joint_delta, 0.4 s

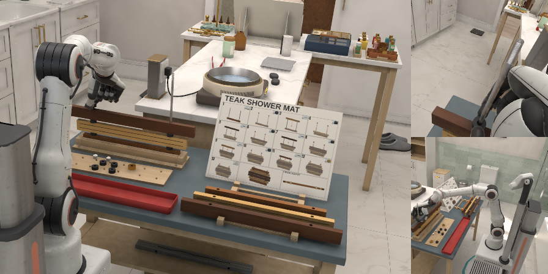R joints -11 12 96 8 38 -4, 696 213 166, -1 34 -94, 100 2 0, 7, tips 24 47 154, 25 86 156, 9 64 89, -14 61 80, -31 60 73. Torso joints 284. Base. Camera -881 -625 856, 88 23 -41, 28 -96 7

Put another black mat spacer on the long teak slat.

R497503509494483516493t500506498i501494498m500500500r500500500l501500500 B500500500
